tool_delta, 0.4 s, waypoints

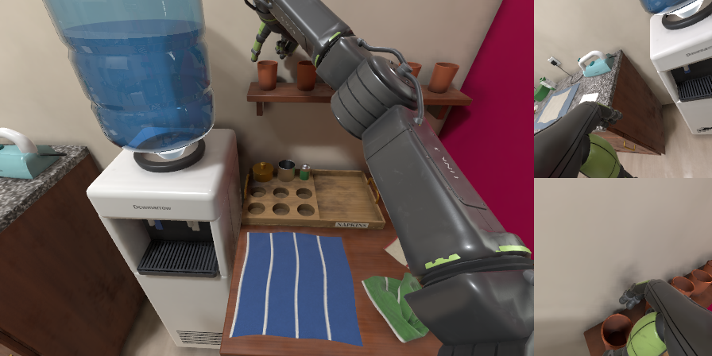R 5 147 701, -33 85 42, 79 0 61, 70, tips 15 5 125, 24 89 126, 6 89 125, -10 40 66, -21 39 59. L -440 298 137, 0 100 0, 47 0 -88, 96, tips 15 12 123, 21 -106 124, 4 -106 125, -13 -107 122, -28 -104 102. Base. Head -28 38. Camera 553, 0 62 79, 100 0 0

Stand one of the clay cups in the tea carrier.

R490500516500500500492t500507500i500496500m500496500r500500501l500501499 L500500500500500500500 B500500500 E500500
